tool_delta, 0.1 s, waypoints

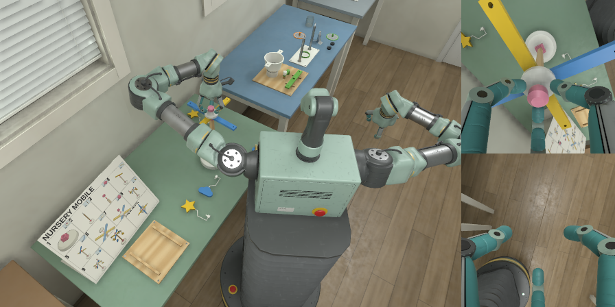R 654 1019 953, 20 91 36, 69 13 -71, 77, tips 0 -46 146, 40 23 146, -41 24 147. L -80 938 976, -5 100 1, 83 4 -55, 37, tips 0 26 146, 23 -13 146, -23 -13 147. Base. Camera 1298, 0 79 62, 100 0 0

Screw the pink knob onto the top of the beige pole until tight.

R500499500500500500499t500500500i500500500m501499499 L500500500500500414501t500500500i500500500m500500500 B500500500
